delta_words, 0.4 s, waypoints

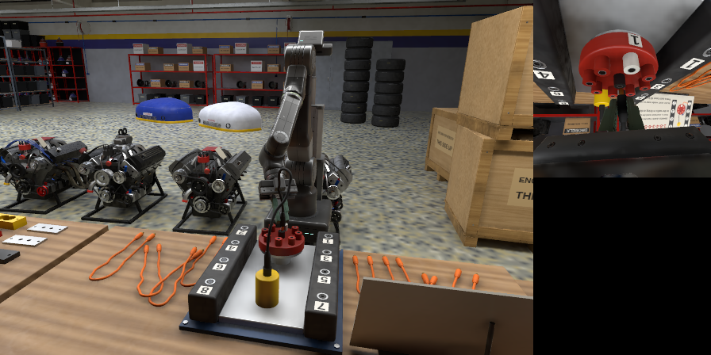R 49 414 956, 13 68 -72, 98 0 18, 15. Base. Camera 577, 0 29 96, 100 -1 0

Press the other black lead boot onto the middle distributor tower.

R left 2 down 2 away 1 tipaway 0 close 14
